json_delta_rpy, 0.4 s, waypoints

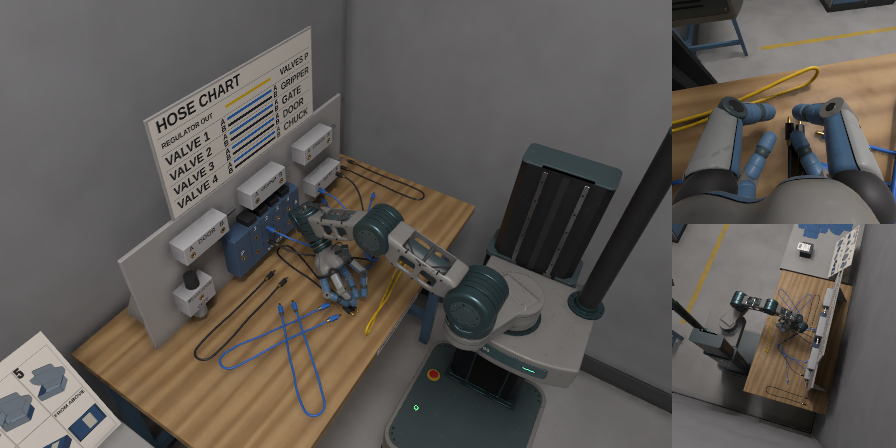R 191 -384 39, 18 73 -65, 58 -62 -53, 35, tips 0 -29 157, 28 0 158, 0 25 156, -29 0 157. Base. Camera 967 29 1146, -62 -38 -69, -53 85 1

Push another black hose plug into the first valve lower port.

{"arm": {"position": {"x": 16.8, "y": -4.2, "z": -2.9}, "rotation": {"roll": 0.0, "pitch": 0.1, "yaw": 0.2}, "grip": 0.25, "index": {"index_x": -0.2, "index_y": 0.0, "index_z": -0.2}, "middle": {"middle_x": 0.0, "middle_y": 6.2, "middle_z": 1.6}, "ring": {"ring_x": 0.5, "ring_y": 0.0, "ring_z": 0.2}}, "base": {"forward": 0.2, "left": -0.1, "turn_left": 0.0}}
